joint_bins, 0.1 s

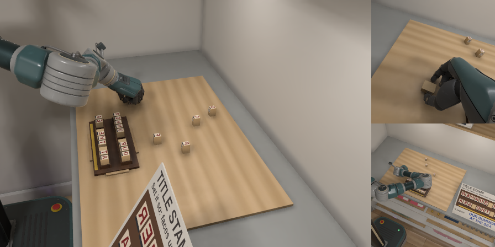R joints 77 38 -109 118 -156 65 -60, 495 -6 24, 7 34 -94, 98 -20 0, 18, tips 15 23 124, 15 70 125, 6 44 74, -10 40 66, -22 39 60. Torso joints 677. Base. Camera 390 -1030 643, 23 78 -58, 96 -27 1

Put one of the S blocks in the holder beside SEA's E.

128 128 128 128 128 128 128 35 128 129 128 128 128 128 128 128 128 128 128 128 128 128 128 128 128 128 128
